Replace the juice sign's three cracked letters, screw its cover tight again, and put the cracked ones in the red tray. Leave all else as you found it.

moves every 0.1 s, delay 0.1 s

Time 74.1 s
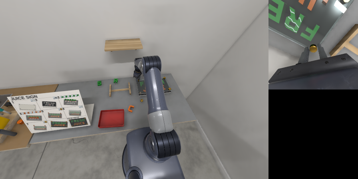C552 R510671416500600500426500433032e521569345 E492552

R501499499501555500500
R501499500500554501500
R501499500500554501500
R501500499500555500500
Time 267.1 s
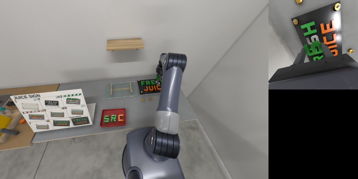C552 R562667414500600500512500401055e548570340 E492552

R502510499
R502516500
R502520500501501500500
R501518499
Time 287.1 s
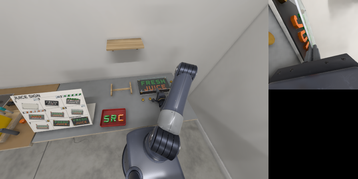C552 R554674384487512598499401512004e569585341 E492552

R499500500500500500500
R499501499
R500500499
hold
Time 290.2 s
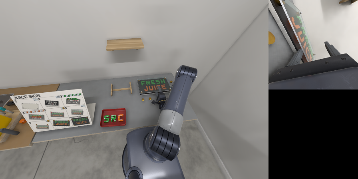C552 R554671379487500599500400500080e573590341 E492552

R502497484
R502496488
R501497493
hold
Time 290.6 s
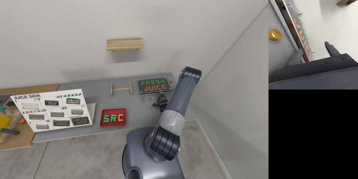C552 R555670374487500599500400500080e577591339 E492552

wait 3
R500500499
R500501499
hold
hold
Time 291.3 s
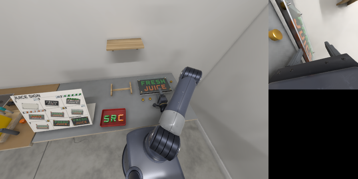C552 R555671374487500599500400500080e577591339 E492552

hold
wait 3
R500491499
R500484499
R500483499497501496500
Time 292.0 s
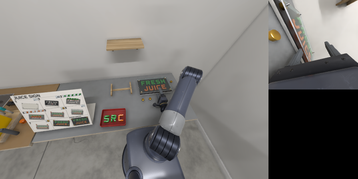C552 R555667374487500599500400500080e576587338 E492552

R500486500494501491500
R500488500492501487500
R502489500490501485462
R504489500490501484500
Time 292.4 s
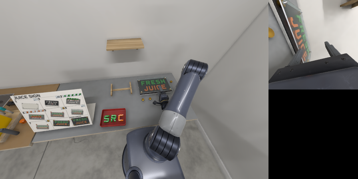C552 R555662374489514599482402512078e571572333 E492552

R507490501491501483500
R511493503491501483500
R513496504490502484500
R515497505490502484500
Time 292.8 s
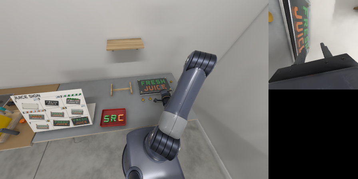C552 R560659376497529596459412526043e565558324 E492552

R516497505490502484500
R517497504489502485500
R517497504489502485500
R518496505488501485500
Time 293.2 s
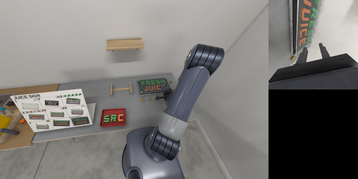C552 R567658378508544590441430540042e559548316 E492552

R519496505487501487500
R520496505486502487500
R521496505485502488500
R522498506483501490500
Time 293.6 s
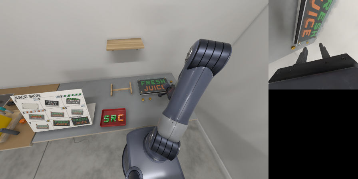C552 R580654382519559579430452552042e559539311 E492552

R522500505482500493500
R522504505482500495500
R523506505482500496500
R521508504482500497500
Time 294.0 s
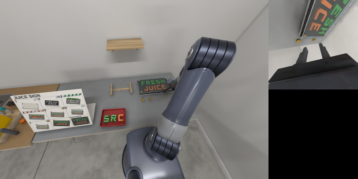C552 R590655385524576561426474562042e558539309 E492552

R518508502483500498500
R518509502483499500500
R518509503482499501500
R518511503481499503500
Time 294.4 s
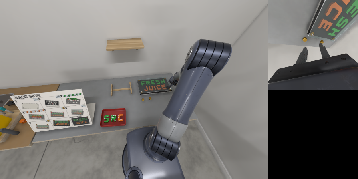C552 R593661384525589539426492566042e556545313 E492552

R518511502482499505500
R517511502483498507500
R515511502484497509500
R514511503485496511500
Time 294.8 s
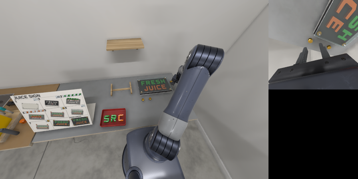C552 R601666386514598515424501565042e563553321 E492552

R514511503486496512500
R512518502491497509500
R510527502496498505500
R506527501
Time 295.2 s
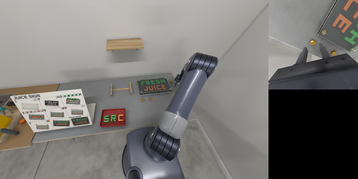C552 R606675387500600501420500560042e571566328 E492552

R502520500
R500510500500488499500
R499504499500471500500
R500500499500473500500
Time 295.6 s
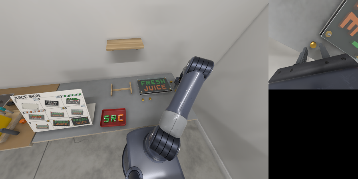C552 R606681388500600500410500543042e573570330 E492552

R500499499500488500500
hold
hold
hold
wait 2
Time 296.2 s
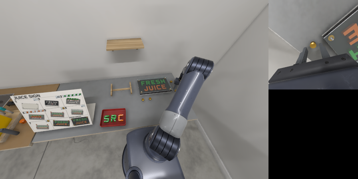C552 R607681388500600500406500533042e573570330 E492552

R499498499
hold
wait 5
R501504499
R501509499
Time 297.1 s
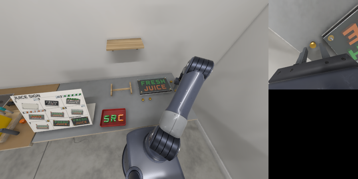C552 R606681387500600500406500533042e573570330 E492552

R501512500
R500513500
R500512499
R500509499
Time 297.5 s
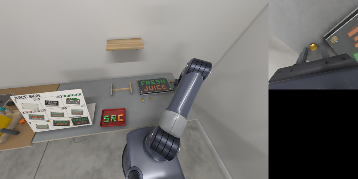C552 R607687388499600500406500533042e574574332 E492552

R500505499
hold
hold
R499499499501500499476
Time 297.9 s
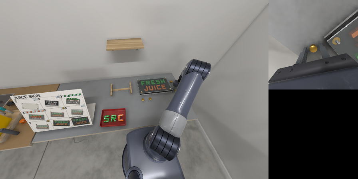C552 R607688388500600500406500533042e574575333 E492552

hold
hold
hold
hold
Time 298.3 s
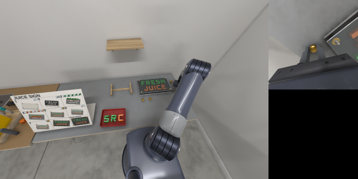C552 R607688388500600501406500533024e574574332 E492552

hold
hold
R500499499500500500490
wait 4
R500492500
R500484500
R500474499
R497467499
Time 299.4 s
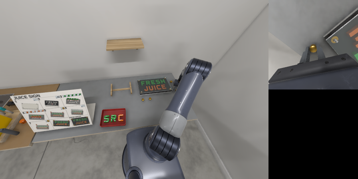C552 R607684388500600500406500533024e573571331 E492552

R485468499
R473474500
R468485501
R470495501
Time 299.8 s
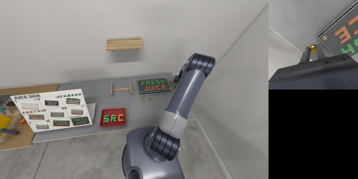C552 R599672388501600501406500533024e566562328 E492552

R478501500
R486503500
R493506500
R496507500
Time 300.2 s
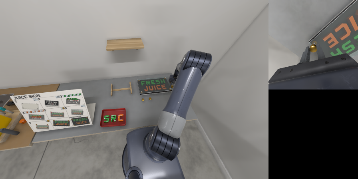C552 R591672388500600500406500533024e563561329 E492552

R499504499
hold
hold
hold
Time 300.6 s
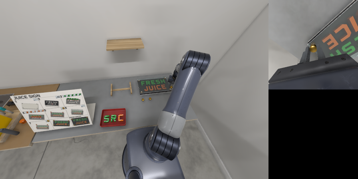C552 R590674388500600500406500533024e563562329 E492552

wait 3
R499500499
R499501498
R499502498
R499503499
R499503499
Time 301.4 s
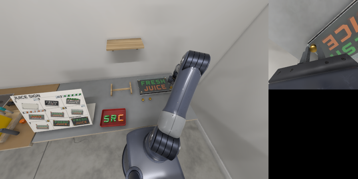C552 R590675388500600500406500533024e563562329 E492552

R500503499
R500503499
R500503499
R500502499
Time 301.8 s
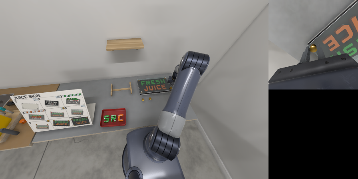C552 R590677388500600500406500533024e563563330 E492552

R500499499
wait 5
R499499499500521500500
R499499500500542501500
R499499499500549501500
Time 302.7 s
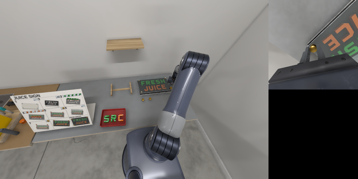C552 R590677388500600500415500553024e563563330 E492552

R500499499501549501500
R500499499501549501500
R500499499501549500500
R500499499501550500500
